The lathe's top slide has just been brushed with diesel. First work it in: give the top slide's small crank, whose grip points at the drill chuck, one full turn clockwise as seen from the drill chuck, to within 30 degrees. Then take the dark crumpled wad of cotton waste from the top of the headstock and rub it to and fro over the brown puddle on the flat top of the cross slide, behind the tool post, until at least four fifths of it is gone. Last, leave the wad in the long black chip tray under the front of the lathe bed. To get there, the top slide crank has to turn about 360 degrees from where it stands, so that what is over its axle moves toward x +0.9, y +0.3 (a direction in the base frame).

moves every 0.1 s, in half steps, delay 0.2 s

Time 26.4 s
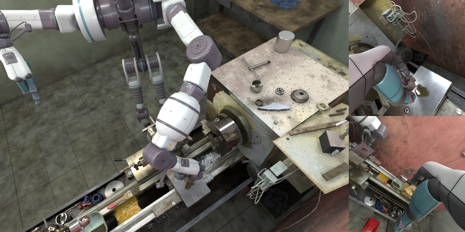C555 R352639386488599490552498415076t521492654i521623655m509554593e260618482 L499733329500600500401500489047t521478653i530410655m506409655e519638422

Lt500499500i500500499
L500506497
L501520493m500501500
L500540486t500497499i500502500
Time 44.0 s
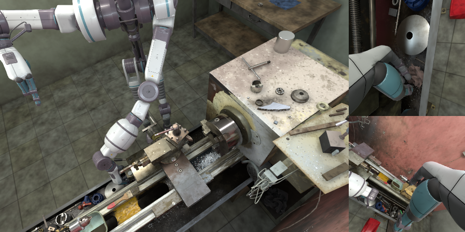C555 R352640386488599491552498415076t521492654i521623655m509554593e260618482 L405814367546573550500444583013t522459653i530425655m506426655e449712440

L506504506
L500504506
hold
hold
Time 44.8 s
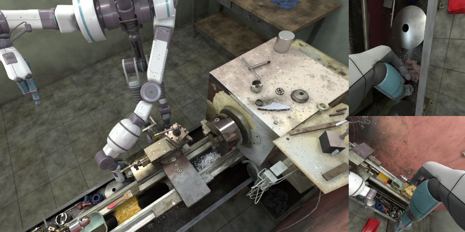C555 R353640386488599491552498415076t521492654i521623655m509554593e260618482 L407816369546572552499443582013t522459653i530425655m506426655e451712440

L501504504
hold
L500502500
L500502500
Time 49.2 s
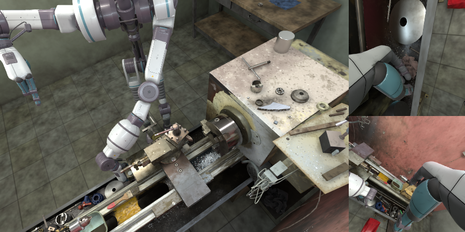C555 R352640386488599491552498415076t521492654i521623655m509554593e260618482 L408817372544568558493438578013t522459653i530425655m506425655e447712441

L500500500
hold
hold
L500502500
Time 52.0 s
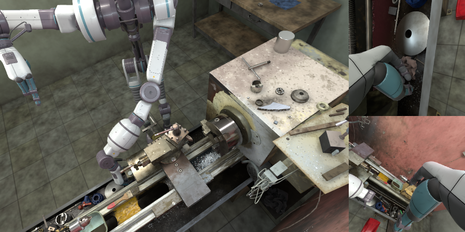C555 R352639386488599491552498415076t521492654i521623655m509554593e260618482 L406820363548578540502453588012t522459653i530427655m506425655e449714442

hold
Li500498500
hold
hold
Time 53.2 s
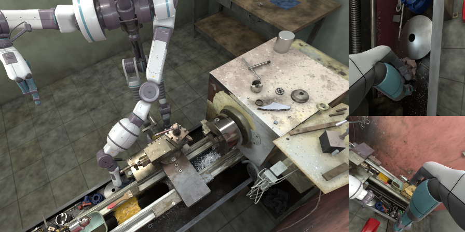C555 R352639386488599491552498415076t521492654i521623655m509554593e260618482 L406820358554580528508463592013t522459653i529425655m506425655e449714442

L500504486493506496500i501498500
L498502490496504499500
L501502496497502500500
hold
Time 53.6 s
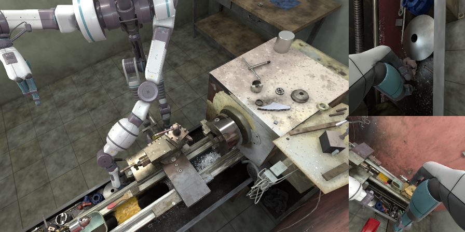C555 R352639386488599491552498415076t521492654i521623655m509554593e260618482 L406820354558579520512468594012t522459653i529426654m506425655e448714443

hold
hold
hold
hold
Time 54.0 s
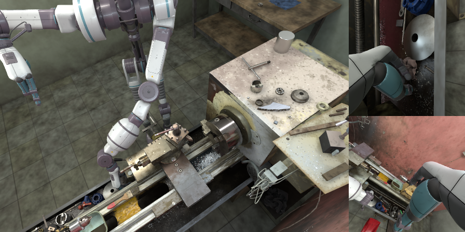C555 R353639386488599491552498415076t521492654i521623655m509554593e260618482 L406820354557580518512469594013t522459653i530425654m506425655e448714443

hold
L497496500t500504501i500494501m500495500
L494488503t500508501i500489501m500492500
L487476502t500511500i500485500m500490500
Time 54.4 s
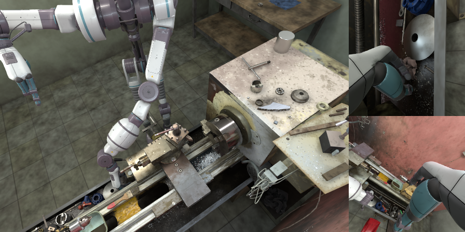C555 R352640386488599491552498415076t521492654i521623655m509554593e260618482 L406820354557580519512469594013t522459653i530425654m506425655e448714443

L480468500497500503500t500511500i500488499m500489500
L465462496496500507500t500511500i500492500m500489500
L453458493493500510500t500511500i500493500m500489500e508486489
L443448492492500511500t500511500i500492500m500489500e507482484
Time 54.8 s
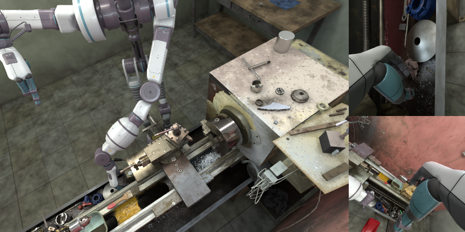C555 R352639386488599491552498415076t521492654i521623655m509554593e260618482 L403815354557581517513471595040t522471653i530409655m506413655e451714441

L443436492490500513500t500512500i500490500m500489500e513482484
L448426493492500511500t500512500i500490500m500489500e518482484
L453416493493500510500t500511500i500489500m500489500e520478480
L459418499494500509500t500511500i500489500m500489500e518478481
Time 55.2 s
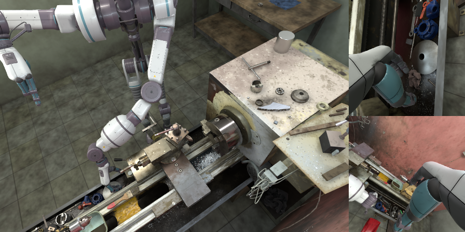C555 R352639386488599491552498415076t521492654i521623655m509554593e260618482 L390802351549587511515479596070t521487654i530397655m506396655e454710438

L460416498494500509500t500511500i500489500m500490500
L465422496494500509500t500509500m500492500
L469434497496500507500
L476448499496500504500
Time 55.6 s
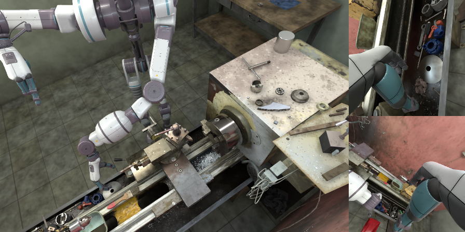C555 R352639386488599491552498415076t521492654i521623655m509554593e260618482 L382786351543590507517484597097t521501654i530383655m506383655e457706435

L480458497497500503500
L486472500
L492482500
L494490500
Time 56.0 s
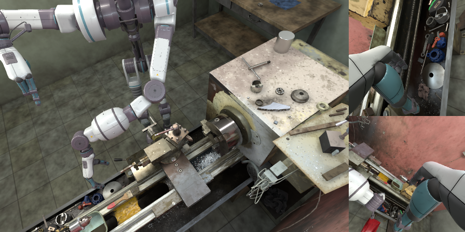C555 R352640386488599491552498415076t521492654i521623655m509554593e260618482 L378778350541591505517486598100t521503654i530382655m506382655e458704433

L499498499499500501500
hold
hold
hold
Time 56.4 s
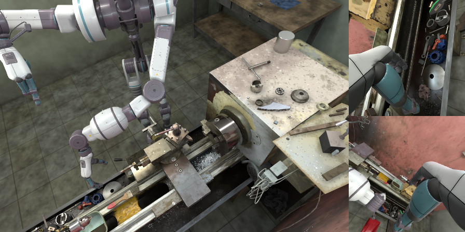C555 R352640386488599491552498415076t521492654i521623655m509554593e260618482 L377776350540591505517487598100t521503654i530382655m506382655e457703433

hold
hold
hold
hold
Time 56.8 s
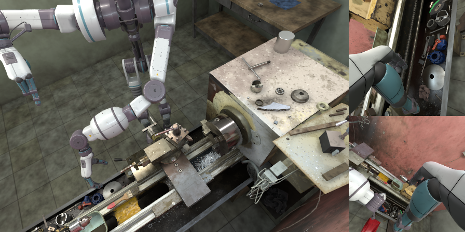C555 R352639386488599491552498415076t521492654i521623655m509554593e260618482 L377776350540591505517487598100t521503654i530382655m506382655e458704433

hold
hold
hold
hold
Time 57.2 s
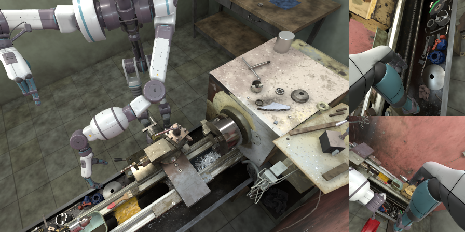C555 R352640386488599491552498415076t521492654i521623655m509554593e260618482 L377776350540591505517487598100t521503654i530382655m506382655e458704433

hold
hold
hold
hold
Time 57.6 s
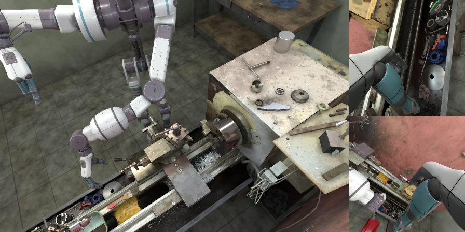C555 R352640386488599491552498415076t521492654i521623655m509554593e260618482 L377776350540591505517487598100t521503654i530382655m506382655e458704433

hold
hold
hold
hold
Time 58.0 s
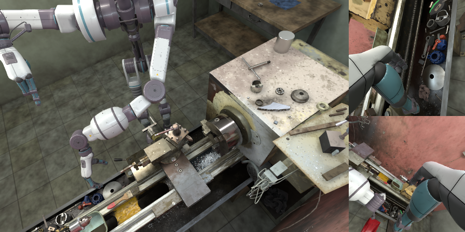C555 R352640386488599491552498415076t521492654i521623655m509554593e260618482 L377776350540591505517487598100t521503654i530382655m506382655e458704433

done
